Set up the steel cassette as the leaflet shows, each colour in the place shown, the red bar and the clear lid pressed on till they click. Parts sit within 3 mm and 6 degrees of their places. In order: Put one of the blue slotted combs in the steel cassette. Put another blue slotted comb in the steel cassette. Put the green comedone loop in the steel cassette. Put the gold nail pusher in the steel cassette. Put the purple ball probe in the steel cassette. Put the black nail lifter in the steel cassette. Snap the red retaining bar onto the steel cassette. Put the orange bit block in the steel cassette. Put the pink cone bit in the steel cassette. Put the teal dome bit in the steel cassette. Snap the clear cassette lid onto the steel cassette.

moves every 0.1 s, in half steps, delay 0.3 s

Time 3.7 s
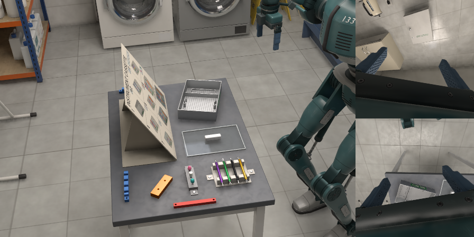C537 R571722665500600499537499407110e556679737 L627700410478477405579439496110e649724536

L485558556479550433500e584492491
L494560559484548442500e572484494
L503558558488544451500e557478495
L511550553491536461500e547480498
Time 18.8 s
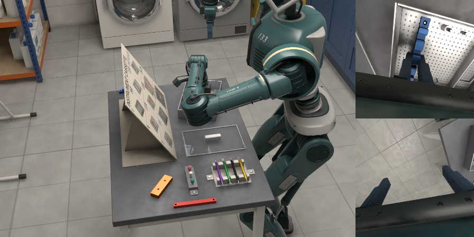C537 R522741730500600500488500401110e585703764 L504781637500600500519500598013e500724561

L500506498
hold
hold
L500502500498500500500
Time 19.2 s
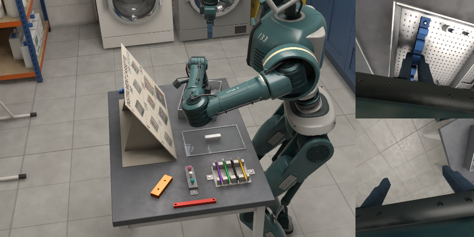C537 R522741730500600500488500401110e585703764 L504782637500600500519500598013e500725561

hold
hold
L500502498500500500513
hold
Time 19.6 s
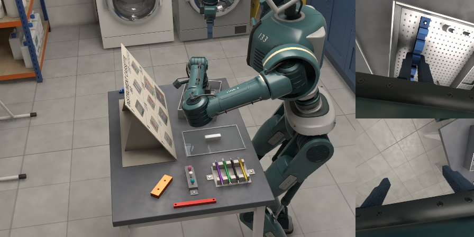C537 R522741730500600500488500401110e585703764 L504782637499600500519500598013e500725562

hold
hold
R498500498500502500460 L500496502
R483506492502516500460 L498478502
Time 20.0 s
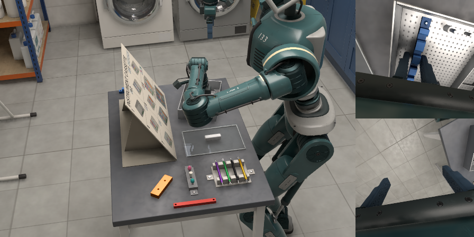C537 R522741730500600500488500401110e585703764 L504782637499600500519500598026e500725562

R464512483504534500460 L498454500
R448518477506548497460 L499432492e491460493
R439520470508556497460 L502418480
R435520468508560497460 L505430449
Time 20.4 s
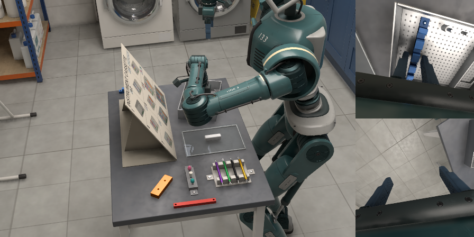C537 R518742728500600502476502403089e580702765 L504778637499600500519500598026e500722562

R435520468508562497460e412484482 L506452417
R437522466506564495465 L508472397
R437520468506562495500 L508486393
R437522468506562495500 L510492391500500498500
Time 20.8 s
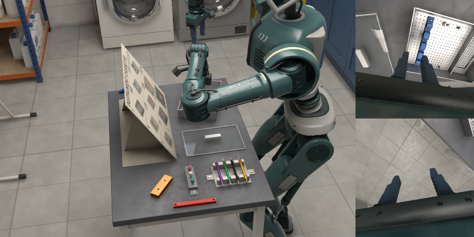C537 R504747722505600506437508423053e561699762 L505763626499600500519500598026e500715551

R437520466506560495500 L508490391
R439520466503560494500 L508490391
R437520466501562494500 L510490391e585478398
R435522466501562494500 L510492391
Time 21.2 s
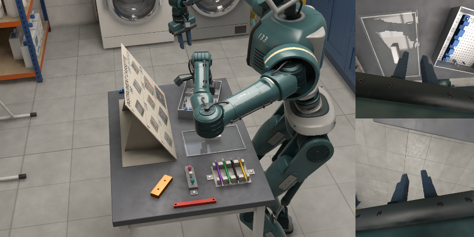C537 R491751715513599506410514459027e543698755 L507760603499600500519500598026e511713528

R434520464501562494500 L510490389
R436520464501562494500e443502451 L508490389
R436520464499562494500 L508490391500500500500
R434520464498560496500 L510490393
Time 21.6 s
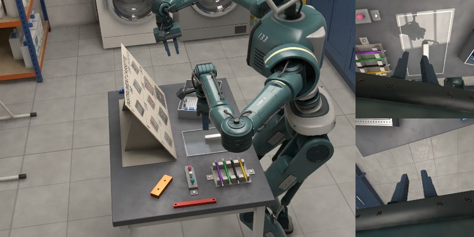C537 R477756707520598499402520504027e529699746 L509758579500600500519500598026e532708508

R434522462498560496500 L510490393
R432520462498560496500 L508490393
R432520462495562494500 L506492395
R432520462494562497500 L508492409
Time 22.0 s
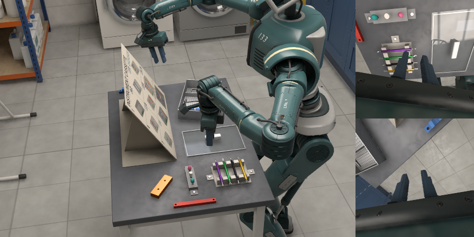C537 R462760699522597488415525546027e518701734 L511756556500600501519499598026e557704497

R430520462494562497500 L507492429
R430520464494562499500 L502496462
R430520464494560499500
R433518466494556501500 L500500498
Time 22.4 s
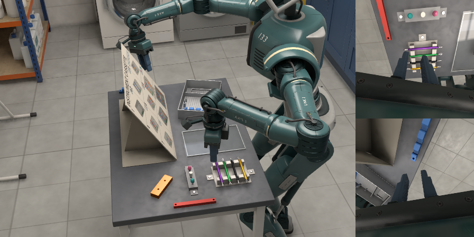C537 R448764691518595475446531578027e510706721 L512754537500600501519499598026e575701495

R439516470494550501500
R462508483496530500500
hold
R498500502 L500500502
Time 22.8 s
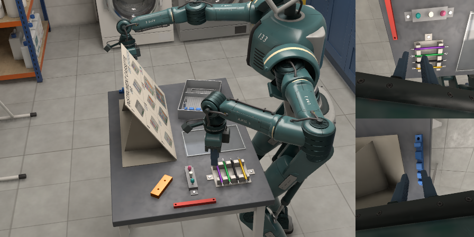C537 R434769684507593465483536592027e504710704 L512754535500600500519500598026e576700495

hold
hold
R511508505500502502500
R523518508498502500500
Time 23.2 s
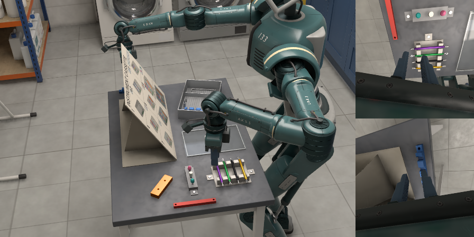C537 R432769683506593464487536592027e504710700 L512754535500600500519500598026e576700495

R521528508
R506532501498500500500
R500532498
R500534500
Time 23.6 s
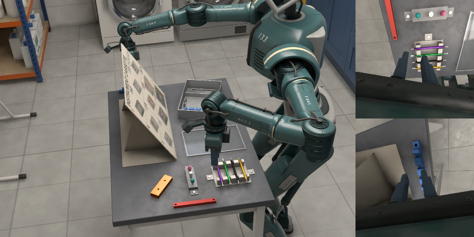C537 R435772685505593463487537592027e506712710 L512754535500600500519500598026e576700495

R500530500
R500524500
R500516500
R500510500
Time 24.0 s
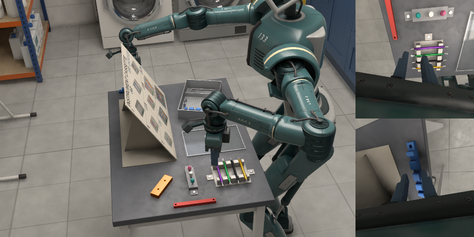C537 R435779684505593463487537592027e506715708 L512754535500600500519500598026e576700495

hold
R500504500
R500504500500500500473
hold
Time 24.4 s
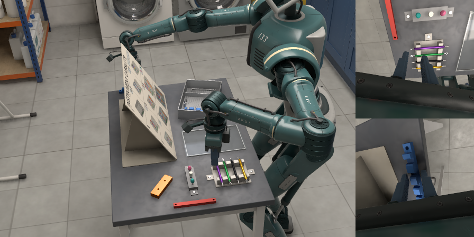C537 R435781684505593463487537592027e506716707 L512754535500600500519500598026e576700495

hold
hold
R500498500
R500482500
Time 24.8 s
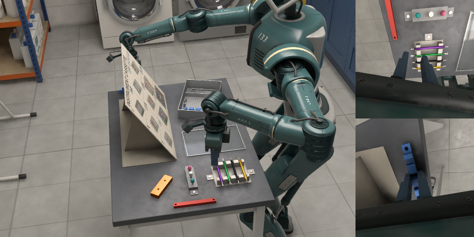C537 R435782685505593463487537592014e506717707 L512754535500600500519500598026e576700495

R500460500
R502436502
R508426503
R527440508504504500500
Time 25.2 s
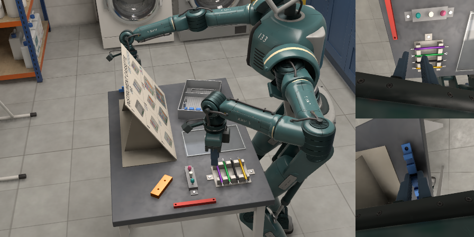C537 R435778684505593463487537592013e506714709 L512754535500600500519500598026e576700495

R547460512508508499500
R566478514510508501500e544468588
R583494510510510501500
R599506501510512499500
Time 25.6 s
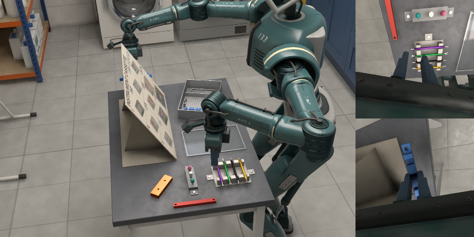C537 R441765686503594467490534594013e511707722 L512754535500600500519500598026e576700495

R599508489512510499500
R598504477514510499500
R593500465512512499500
R590500455512512499500
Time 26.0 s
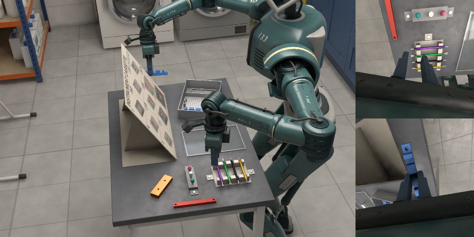C537 R460765686500597475497525597013e522702739 L512754535500600500519500598026e576700495

R586502448514510497500
R583504444514510497500e487482485
R581506438514512499500
R577506439514512499500
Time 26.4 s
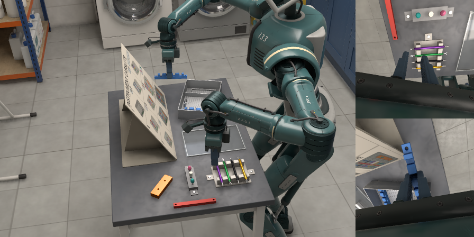C537 R479765677498599485506516599013e526700743 L512754535500600500519500598026e576700495

R572506437512512497500
R565508440512510497500
R553508447510508497500
R539506462506506497500
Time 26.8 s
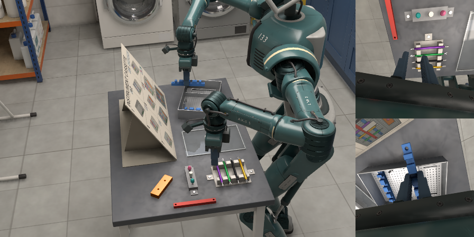C537 R496766664498600495514506599013e519697735 L512754535500600500519500598026e576701495

R520502482
R506500495502502500500
hold
R498500500500500500500
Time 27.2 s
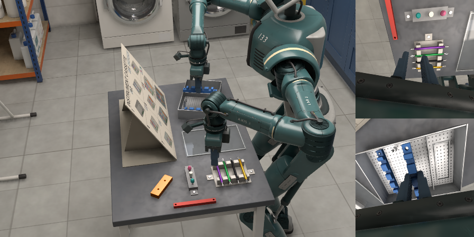C537 R504768655500600500519500598013e514697727 L512754535500600500519500598026e576701495

hold
R498504502500500500500
R498512504
R500524502
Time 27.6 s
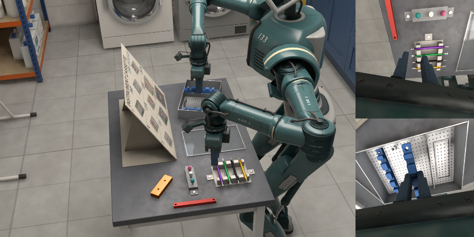C537 R504768655500600500519500598013e513697727 L512754535500600500519500598026e576701495

R500532500
R500532500
R500528500
R500522500e498504496
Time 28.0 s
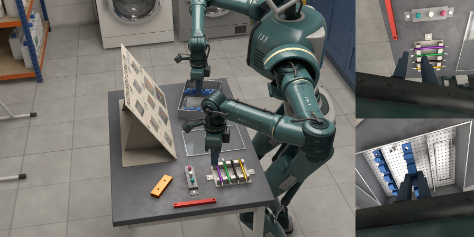C537 R504772656500600501519499598013e513699726 L512754535500600500519500598026e576701495

R500514500
R500510500
R500512500
R500512500
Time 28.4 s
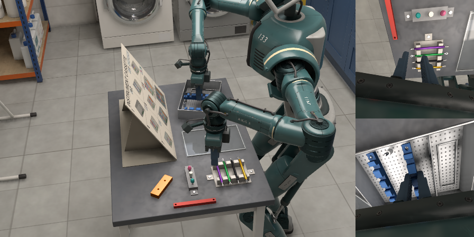C537 R504777656500600501519499598013e513701726 L512754535500600500519500598026e576701495

R500510500
R500508500
R500508500
R500508500
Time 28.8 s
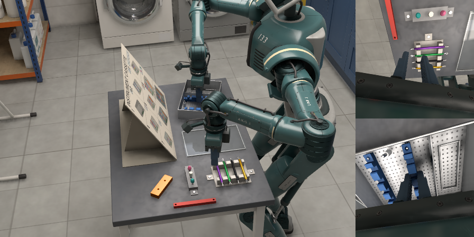C537 R504780656500600501519499598013e512702726 L512754535500600500519500598026e576701495

R500506500
hold
hold
R500502500500500500513
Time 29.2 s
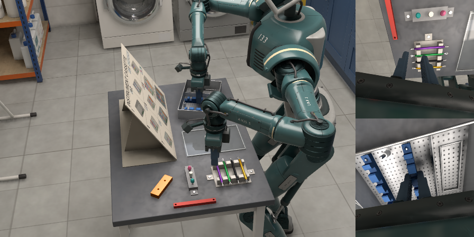C537 R504781656500600501519499598013e512703725 L512754535500600500519500598026e576701495

hold
hold
hold
R500492498 L498504498500508500492
R500472498 L493514495500530500500
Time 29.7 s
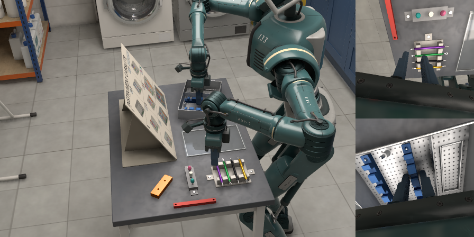C537 R504781656500600501519499598026e512703725 L512754535500600500519500598026e576701495

R500450502 L491520493500548500500
R503428510 L489522491500556500500
R507422528 L487522491500556500500
R512436559 L489524493500556500500
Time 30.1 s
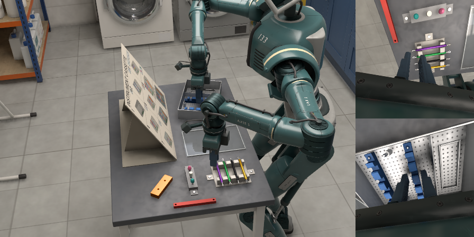C537 R504776656500600501519499598026e513700726 L511757534500600500538500593018e575701495

R518458587 L489524493500556502500
R523476598e580488585 L489522493500554502500
R524484602e592494584 L489522491500556500500
R524486604 L489522491500556500500
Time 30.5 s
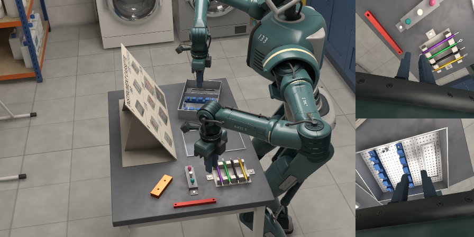C537 R507762667499600500519500598026e522694738 L509762533500600500572500569018e574702495

R524488604 L489524491500556500500
R524488604 L489524491500556500500
R524486604 L489518493500546500500
R524486604 L496510496500526500500
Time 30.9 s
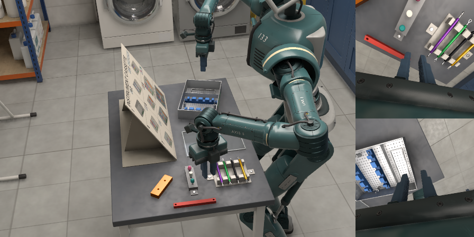C537 R512759689499600500519500598026e545695756 L506767531500600500594500533018e572701495

R522486604
R522486602
R519488595500500498500
R516490581
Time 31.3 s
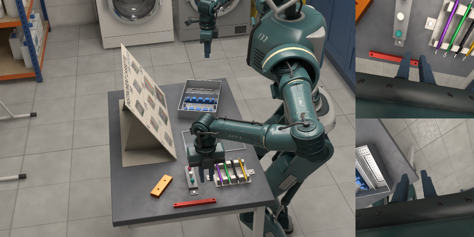C537 R518756712499600500519500598026e571701764 L505769530501600500599499512018e570702495

R512492559
R507498530
hold
R500500500
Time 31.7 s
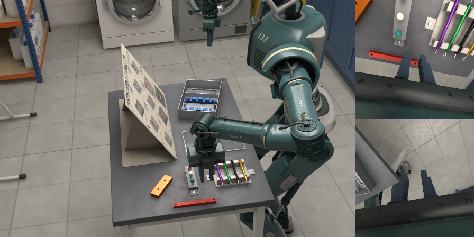C537 R522754729500600500519500598026e587705764 L505769530501600500599499512018e570702495

hold
B498498500
B492493501
B484485501
B477477501
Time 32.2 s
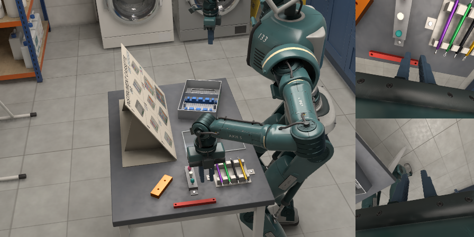C537 R522754730500600500519500598026e587705764 L505769530501600500599499512018e571702495

B472472501
L500498502 B472472502
B476476502
B483483501
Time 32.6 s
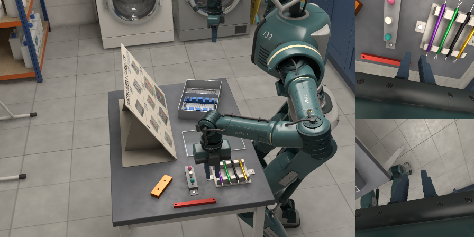C537 R529754737500600500519500598026e596705773 L513769536501600500599499513018e580702503

B492492500
hold
hold
hold
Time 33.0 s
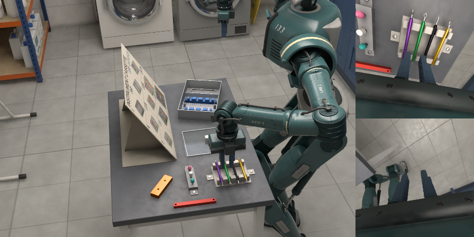C537 R539754746500600500518500598026e604705780 L523769545500600500599500513018e589702511

hold
hold
hold
L500512500500502502500
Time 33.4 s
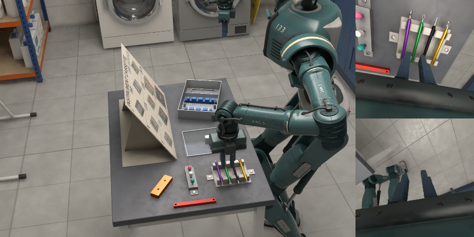C537 R539754745500600500518500598026e604705780 L523769545501600500599499513018e589702510

L500526500
L500536498
L500538500500502500500
L500534500
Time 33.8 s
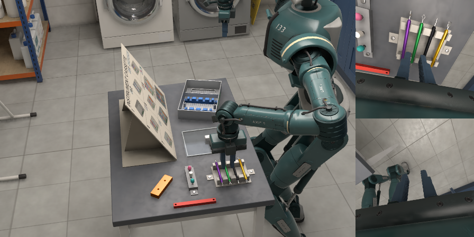C537 R539754745500600500518500598026e604705780 L523772545500600500599500512018e589702511

L500526500
L500516500
L500510500
L500506500
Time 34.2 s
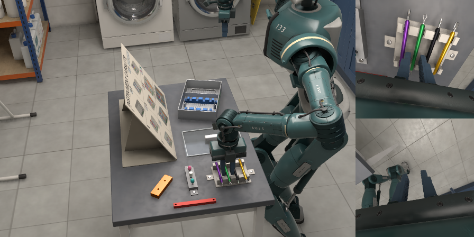C537 R539754745500600500518500598026e604705780 L523779545500600500599500511018e587703511

hold
hold
L500500500500500500482
hold
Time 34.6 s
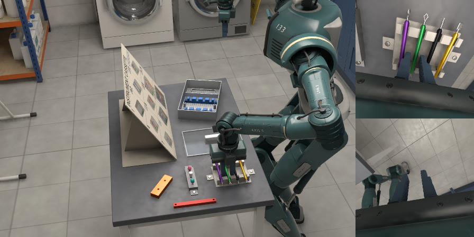C537 R539754745500600500518500598026e604705780 L523781545500600500599500511018e586703511

hold
hold
hold
hold
L500496500
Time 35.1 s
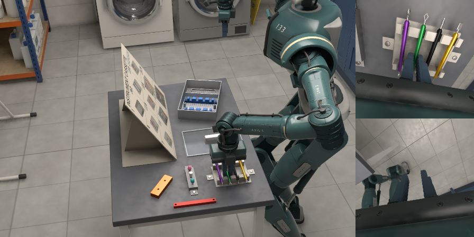C537 R539754745500600500518500598026e604705780 L523781545500600500599500511007e586703511

L500480500
L500458502
L499438508
L498428520500502500500
L494442551500506500500
